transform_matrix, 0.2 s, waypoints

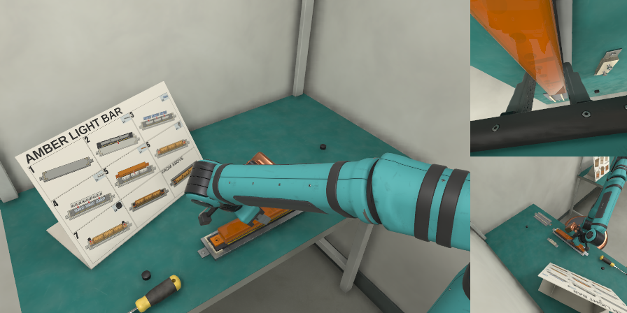R 489 -29 39, -5 -62 -79, 100 -8 0, 38. Camera 26 399 732, 62 -47 -63, -61 -79 -1
matrix: 0.063 0.997 -0.053 0.489 0.783 -0.082 -0.616 -0.029 -0.618 -0.002 -0.786 0.039; gripper: 0.038

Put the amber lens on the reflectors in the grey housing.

matrix: 0.065 0.997 -0.050 0.488 0.786 -0.082 -0.612 -0.029 -0.614 0.001 -0.789 0.038; gripper: 0.051
